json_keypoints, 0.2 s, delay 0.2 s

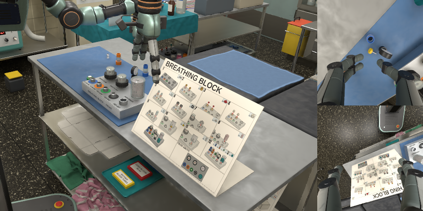R 410 -385 364, 0 0 -100, 0 100 0, 126, tips 0 -75 146, 12 74 147, -12 74 147. L 591 285 116, -5 -3 -100, -47 -88 4, 30, tips 0 24 146, 12 -23 147, -12 -23 146. Base. Camera 133 -1176 736, 32 80 -51, 94 -34 6
{"right": {"points": [410.2, -384.7, 484.1, 409.9, -457.7, 364.0, 409.9, -311.6, 364.1], "thumb": [0.0, -74.9, 145.6], "index": [11.5, 73.6, 146.7], "middle": [-11.5, 73.6, 146.7]}, "left": {"points": [596.2, 288.3, 235.7, 579.0, 263.0, 116.9, 602.6, 307.5, 114.7], "thumb": [0.0, 24.4, 145.6], "index": [11.5, -23.0, 146.5], "middle": [-11.5, -23.1, 146.3]}, "base": [0.0, 0.0, 0.000]}

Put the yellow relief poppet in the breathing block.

{"right": {"points": [409.9, -384.9, 484.1, 409.6, -457.8, 364.1, 409.6, -311.7, 364.2]}, "left": {"points": [596.4, 287.2, 209.2, 589.7, 258.2, 90.3, 588.4, 308.4, 88.7], "thumb": [0.0, 23.6, 145.8], "index": [11.5, -22.5, 146.3], "middle": [-11.5, -23.5, 146.4]}, "base": [-0.1, 0.0, 0.000]}
